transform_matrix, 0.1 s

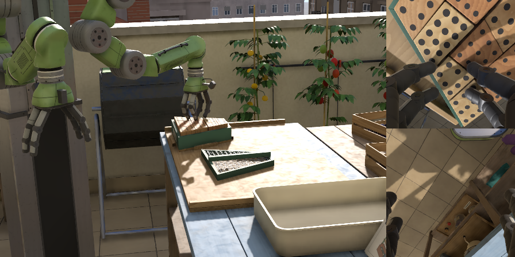R 396 -230 229, 0 0 -100, 0 100 0, 126, tips 18 -74 147, 18 74 147, -18 74 147, -18 -74 147. L 88 537 94, 1 -1 -100, 8 -100 1, 37, tips 19 27 146, 18 -26 146, -18 -23 146, -18 27 146. Base. Camera 1564 -885 613, -70 66 -27, 69 72 -3
right matrix: -1.000 0.000 -0.002 0.396 0.000 1.000 -0.001 -0.230 0.002 -0.001 -1.000 0.229; gripper: 0.126; thumb: 0.018 -0.074 0.147; index: 0.018 0.074 0.147; middle: -0.018 0.074 0.147; ring: -0.018 -0.074 0.147
left matrix: 0.997 0.082 0.008 0.088 0.082 -0.997 -0.013 0.537 0.007 0.013 -1.000 0.094; gripper: 0.037; thumb: 0.019 0.027 0.146; index: 0.018 -0.026 0.146; middle: -0.018 -0.023 0.146; ring: -0.018 0.027 0.146
base: 0.000 0.000 0.000

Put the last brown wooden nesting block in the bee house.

right matrix: -1.000 0.000 -0.001 0.396 0.000 1.000 -0.002 -0.230 0.001 -0.002 -1.000 0.229
left matrix: 0.997 0.082 0.008 0.088 0.082 -0.997 -0.013 0.537 0.007 0.013 -1.000 0.099; gripper: 0.048; thumb: 0.018 0.032 0.146; index: 0.018 -0.033 0.146; middle: -0.018 -0.032 0.146; ring: -0.018 0.032 0.146
